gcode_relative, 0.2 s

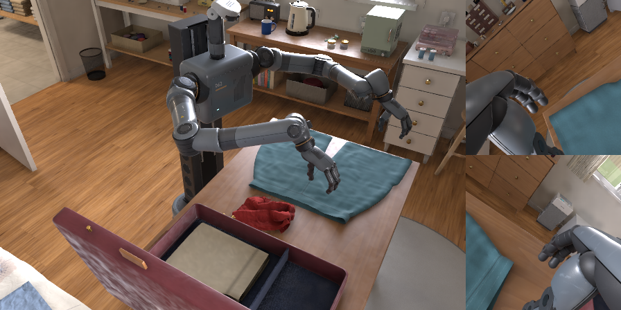R 673 -85 169, 6 0 -100, 98 16 6, 62, tips 17 9 124, 27 86 125, 6 87 125, -16 88 121. L 672 377 150, 1 1 -100, -97 -26 -1, 65, tips 17 -6 124, 27 -87 125, 6 -87 125, -16 -89 121. Base. Camera 1203 -954 1054, -59 52 -62, 67 74 -2

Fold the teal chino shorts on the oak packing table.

T1 G91 G1 X23.9 Y16.1 Z-24.2 A-0.3 B1.9 C2.0 S65.7
T2 G91 G1 X16.8 Y8.6 Z-17.0 A0.1 B0.5 C-0.1 S65.7
